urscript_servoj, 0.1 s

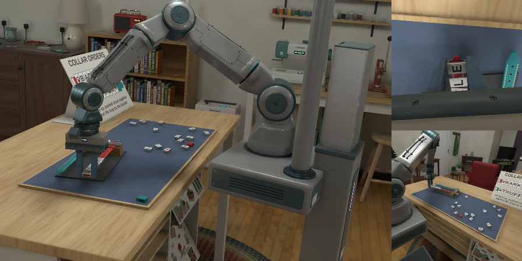R joints -18 53 37 92 -39 50 -41, 461 378 56, 1 -1 -100, 94 35 0, 27. Torso joints 517. Camera -403 1466 601, 42 -86 -28, -89 -45 6
servoj([-0.3114, 0.9168, 0.6452, 1.6002, -0.6731, 0.8730, -0.7111])
rq_move(192)
set_torso([0.517])

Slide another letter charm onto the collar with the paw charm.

servoj([-0.2678, 0.9031, 0.6438, 1.6287, -0.6735, 0.8606, -0.7416])
rq_move(215)
